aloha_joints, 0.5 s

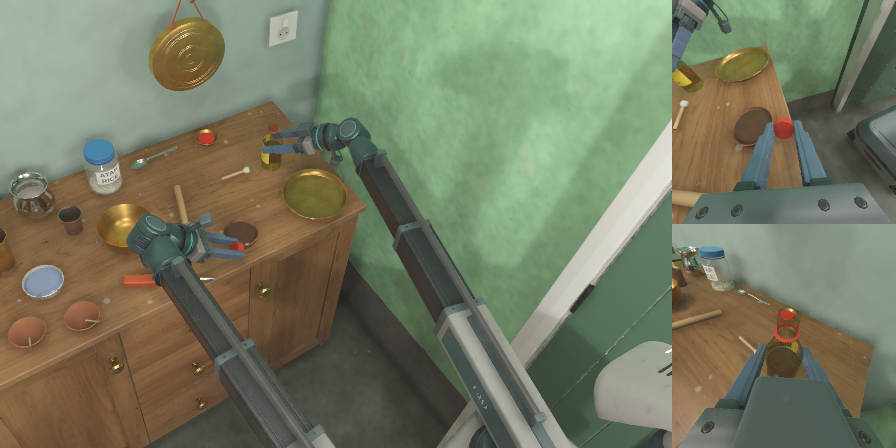R joints 23 187 185 52 -54 -65, 952 -380 886, 79 36 -50, 42 -91 0, 50. L joints -7 174 196 51 -96 79, 766 -110 857, -21 -76 -62, -94 32 -7, 27. Torso joints 517. Camera 100 436 2039, 37 -51 -78, -70 -71 13
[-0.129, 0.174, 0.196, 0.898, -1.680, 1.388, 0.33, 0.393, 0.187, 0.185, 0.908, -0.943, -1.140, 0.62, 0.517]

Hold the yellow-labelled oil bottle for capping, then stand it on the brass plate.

[-0.129, 0.174, 0.196, 0.900, -1.681, 1.387, 0.00, 0.394, 0.187, 0.185, 0.910, -0.944, -1.141, 0.56, 0.561]
